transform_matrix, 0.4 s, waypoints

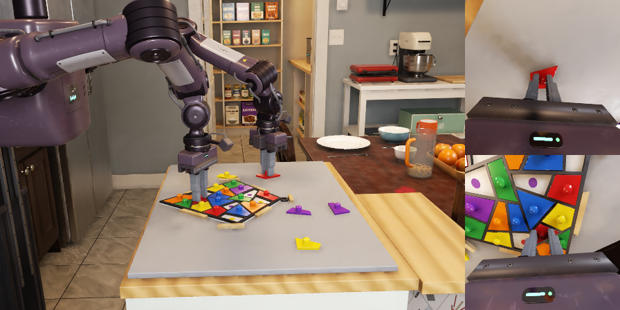R 418 -2 35, 0 0 -100, -49 -87 0, 21. L 607 188 30, 0 0 -100, 63 -77 0, 13. Base. Camera 497 -1047 443, 1 96 -28, 100 -1 -2
right matrix: 0.872 -0.490 -0.004 0.418 -0.490 -0.872 0.000 -0.002 -0.004 0.002 -1.000 0.035; gripper: 0.021
left matrix: 0.774 0.633 -0.005 0.607 0.633 -0.774 0.000 0.188 -0.004 -0.003 -1.000 0.030; gripper: 0.013
base: 0.000 0.000 0.000

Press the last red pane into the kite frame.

right matrix: 0.872 -0.489 -0.005 0.418 -0.489 -0.872 -0.002 -0.002 -0.004 0.005 -1.000 0.035
left matrix: 0.774 0.634 -0.004 0.607 0.634 -0.774 -0.001 0.188 -0.003 -0.002 -1.000 0.030; gripper: 0.000
